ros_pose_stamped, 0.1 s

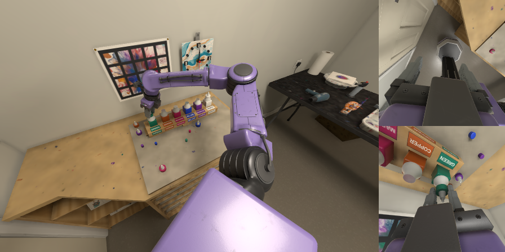R 572 -325 1019, 30 9 -95, -29 96 0, 31. L 360 201 1229, 0 0 -100, 0 -100 0, 94. Base. Head -52 48. Camera 99 -62 1478, 41 -52 -75, -79 -62 0
right_pose: {position: {x: 0.5722, y: -0.3253, z: 1.0191}, orientation: {x: -0.143, y: 0.977, z: 0.022, w: 0.156}}
right_gripper: {position: 0.0308}
left_pose: {position: {x: 0.3602, y: 0.2006, z: 1.2292}, orientation: {x: 1.000, y: 0.000, z: 0.000, w: 0.000}}
left_gripper: {position: 0.0940}
base: {forward: 0.0000, left: 0.0000, turn_left: 0.000}
head: {pan: -0.907, tilt: 0.846}

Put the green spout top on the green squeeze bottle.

right_pose: {position: {x: 0.5722, y: -0.3254, z: 1.0151}, orientation: {x: -0.143, y: 0.977, z: 0.022, w: 0.156}}
right_gripper: {position: 0.0000}
left_pose: {position: {x: 0.3601, y: 0.2006, z: 1.2294}, orientation: {x: 1.000, y: 0.000, z: 0.000, w: 0.000}}
